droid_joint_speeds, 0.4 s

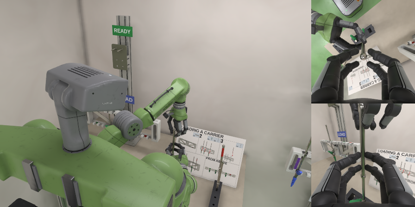R joints 3 -23 36 101 72 -47 50, 597 -89 321, 86 51 0, 51 -86 0, 5, tips 19 -11 146, 18 11 146, -18 10 146, -18 -11 146. L joints -29 74 29 11 64 -152 -34, 617 -97 410, -1 0 -100, 59 81 0, 20, tips 19 18 146, 18 -18 147, -18 -17 146, -18 18 147. Torso joints 818. Base. Camera -293 -333 1056, 83 33 -46, 38 -93 2

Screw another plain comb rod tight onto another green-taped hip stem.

[0.00, -0.01, 0.02, 0.00, -0.01, -0.01, 0.03, 1.00, 0.000, 0.000, 0.000, 0.000, 0.000, 0.000, 0.000, 0.000, 0.000, 0.000, 0.000, 0.000, 0.05, -0.10, 0.21, -0.10, 0.01, -0.02, 2.08, 0.84, 0.000, 0.000, 0.000, 0.000, 0.000, 0.000, 0.000, 0.000, 0.000, 0.000, 0.000, 0.000, -0.007, 0.000, 0.000, 0.000]
